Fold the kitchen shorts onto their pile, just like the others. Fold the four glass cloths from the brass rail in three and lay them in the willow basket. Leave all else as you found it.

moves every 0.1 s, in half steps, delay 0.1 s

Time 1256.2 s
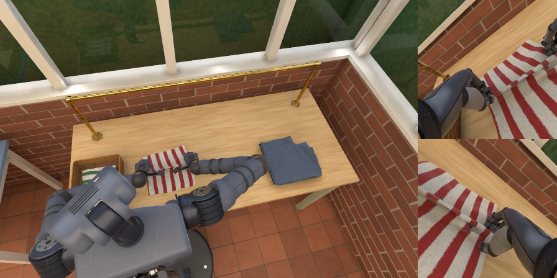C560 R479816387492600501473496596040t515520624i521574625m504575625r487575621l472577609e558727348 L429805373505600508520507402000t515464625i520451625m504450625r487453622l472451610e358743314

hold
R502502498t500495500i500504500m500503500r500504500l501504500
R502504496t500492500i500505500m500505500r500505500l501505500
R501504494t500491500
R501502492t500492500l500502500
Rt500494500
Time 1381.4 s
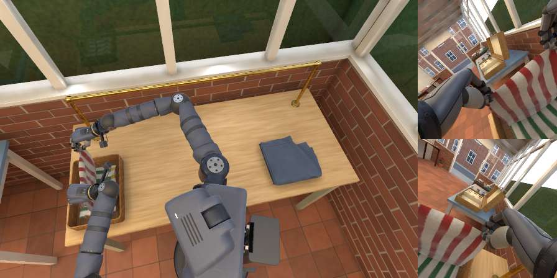C560 R362749377462591483409460486000t517543622i522557625m504552624r488551621l473552609e478704410 L373751325460591508592539504000t514461625i520450626m504450625r487453622l472451610e413717241

R539536507 L537536508499502494500
R539534507502500496500 L537536508500500496500e505516511
R539534507501500494500 L539536507500500496500e506514513
R539534507501498494500 L537534508499500494500
R537536508501500494500 L537534508499500494500
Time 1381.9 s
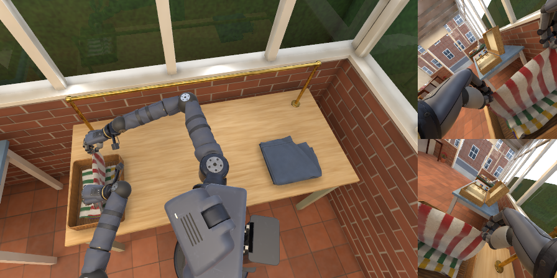C560 R372759379467593485408465484000t517543622i522557625m504552624r488551621l473552609e486707413 L383760327464593508593535503000t514461625i520450626m504450625r487453622l472451610e415722244

R537536506501500494500 L537536508499500494500
R537536506 L535536506499500494500
R537536508502498496500 L535536508499502494500
R535536506501498494500 L535536508499502494500
R531534506501500494500 L533534506
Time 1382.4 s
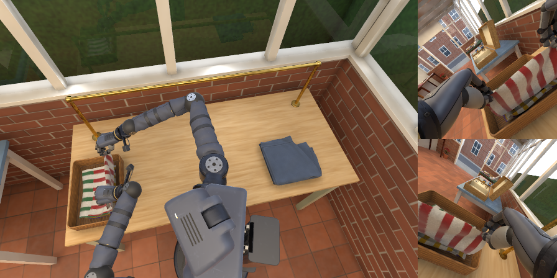C560 R383769381472595486406470483000t517543622i522557625m504552624r488551621l473552609e492709415 L394771330470595508595530502000t514461625i520450626m504450625r487453622l472451610e417729247

R527530505 L527530505500500496500
R521522504500500496500 L521522504e511528505
R514516502 L514514502502500498500e510528503
L508508501e506518501
R502502500
